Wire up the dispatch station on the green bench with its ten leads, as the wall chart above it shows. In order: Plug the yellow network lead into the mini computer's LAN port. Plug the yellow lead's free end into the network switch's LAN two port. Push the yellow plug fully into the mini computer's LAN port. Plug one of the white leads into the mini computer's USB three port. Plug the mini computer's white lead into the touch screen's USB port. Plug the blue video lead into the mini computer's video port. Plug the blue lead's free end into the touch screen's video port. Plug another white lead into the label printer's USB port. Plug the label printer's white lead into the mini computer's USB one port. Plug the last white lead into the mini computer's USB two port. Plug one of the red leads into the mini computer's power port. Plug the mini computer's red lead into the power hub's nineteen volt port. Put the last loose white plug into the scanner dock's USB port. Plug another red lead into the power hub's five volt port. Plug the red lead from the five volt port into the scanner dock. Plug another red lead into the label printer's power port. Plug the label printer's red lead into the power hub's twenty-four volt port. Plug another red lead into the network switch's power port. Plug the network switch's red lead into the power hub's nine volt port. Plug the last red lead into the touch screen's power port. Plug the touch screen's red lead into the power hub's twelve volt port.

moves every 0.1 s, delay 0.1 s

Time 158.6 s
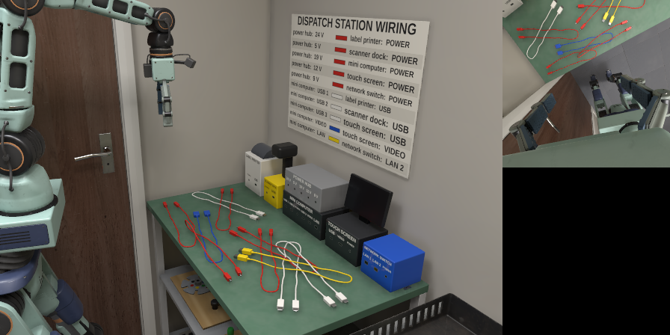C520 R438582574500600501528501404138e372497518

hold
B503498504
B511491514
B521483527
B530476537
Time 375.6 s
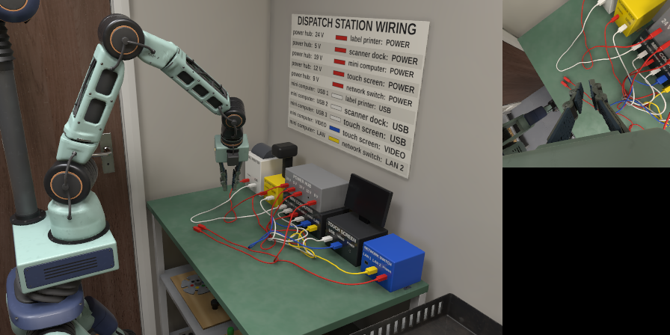C520 R483635579492591541598499522017e427519513

R459515509500473501500
R462526508500475501500e512507511
R467536507500478500500e519512513
R477544504500484500500
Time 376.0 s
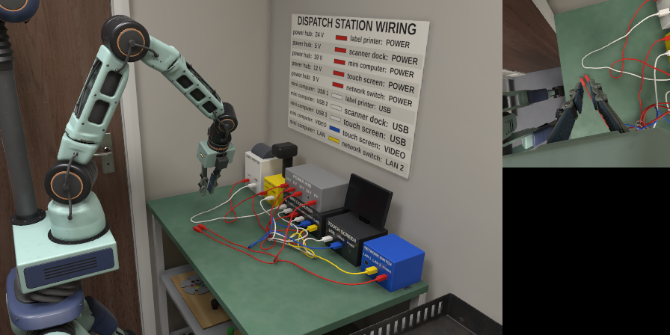C520 R465642582476591534581500558017e430521516

R488545502500491500500
R495536501500496500500
R499524500
R500511499
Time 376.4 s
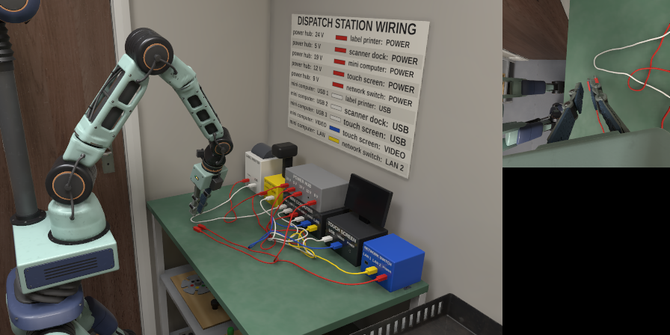C520 R458660583470591530570500571017e442528521

R500503500
R500499500500500500500
R500499500
hold
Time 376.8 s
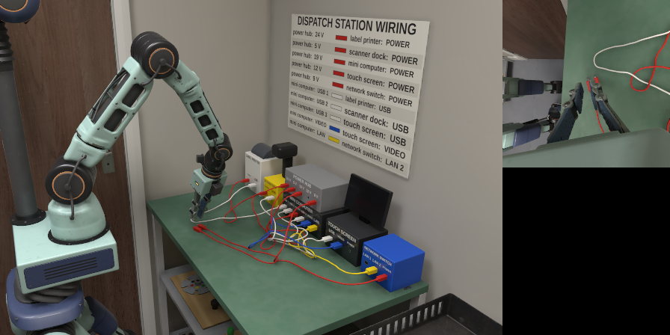C520 R458663583470591530570500571017e444530521

hold
hold
R495500508500500500510
R489501516
R486502520
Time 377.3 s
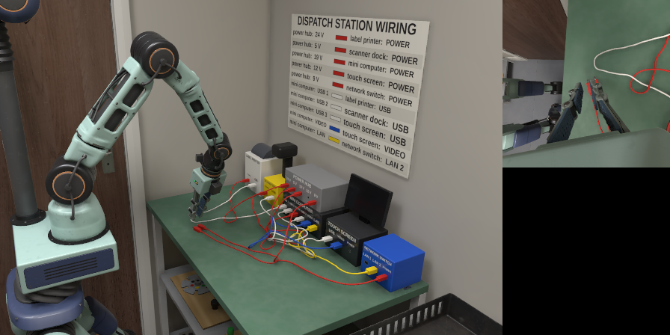C520 R456663586470591530570500571023e444530522

R486505519500499500500
R491514513
R496523505
R503524497
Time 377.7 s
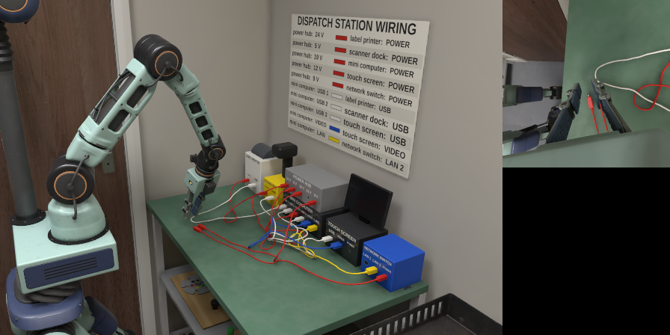C520 R451667592469591529569500572027e445532527

R508520492
R514512487
R517504483
R516500483
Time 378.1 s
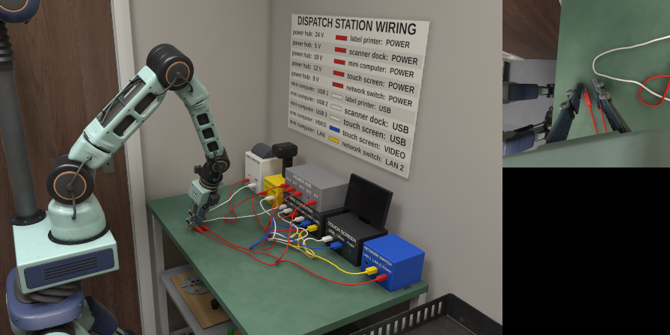C520 R456674588469591529569500572027e452538527

R513500487
R507500494
R502500498
hold
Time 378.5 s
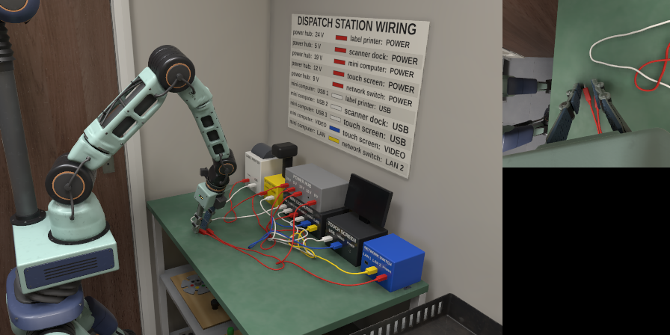C520 R460674584469591530569500572027e453538523

R500500500
hold
hold
hold
R500500499500496500483
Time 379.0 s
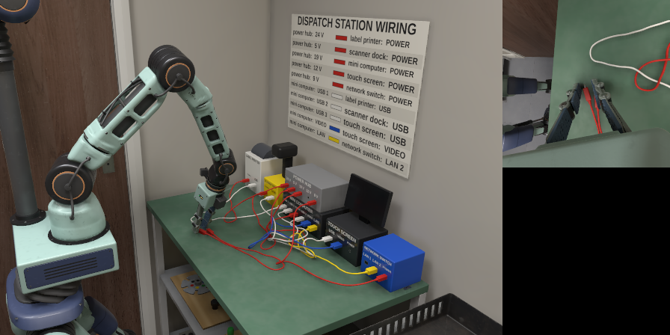C520 R460674584470591529569500572027e453538523

R499500497500493500500
hold
hold
R499500499
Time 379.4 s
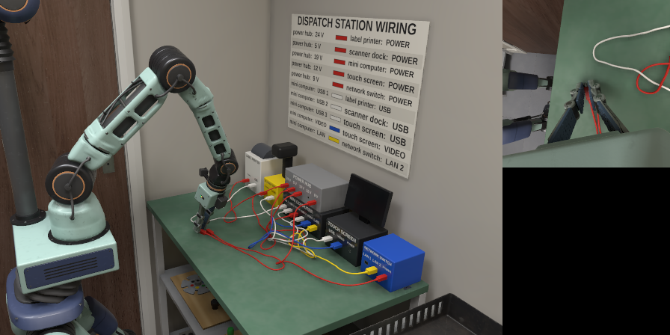C520 R460674583468591527565500576011e454538523

R498500498
R496500496
R494500493
R495500493
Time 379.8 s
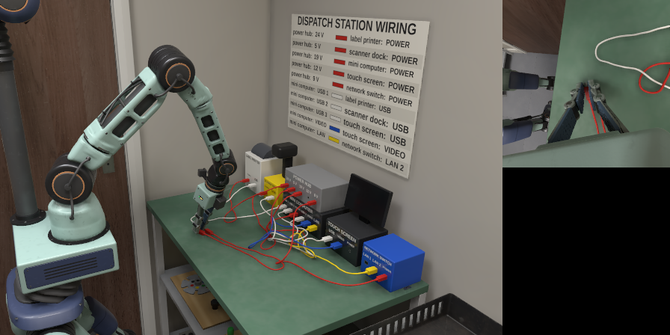C520 R459674582468591527565500576011e453538522

R496500495500500500507
hold
hold
hold
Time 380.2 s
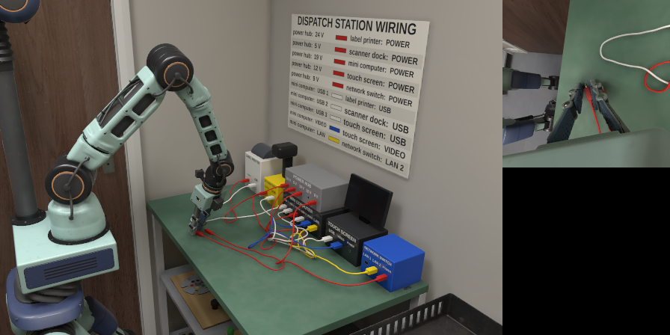C520 R457674580468591527565500576019e453537521

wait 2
R501500499
R504500496
R508500493e500500500
R509500492e501500499
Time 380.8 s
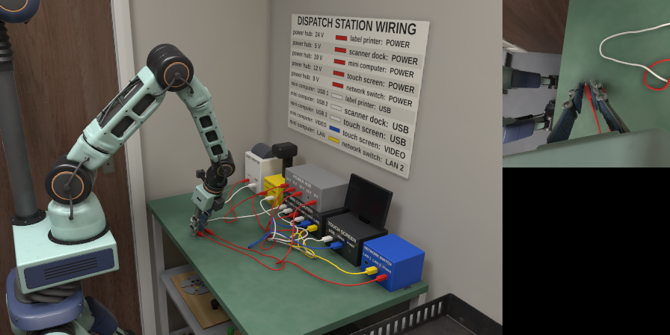C520 R459674579468591527565500576019e453537521

R508500493
R505502495
R502503499
hold
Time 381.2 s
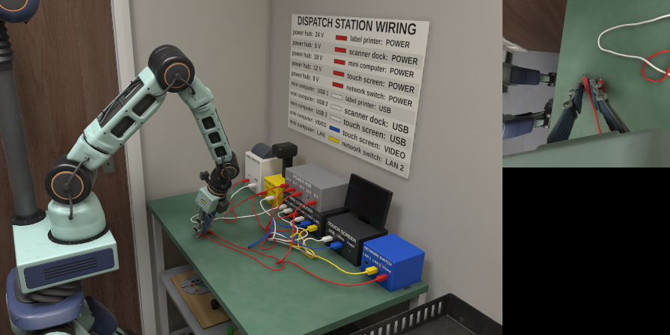C520 R461675576468591527565500576018e454537520

R500502500
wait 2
R500501500500500500491
R500501501500500500491
R500501501499500500491
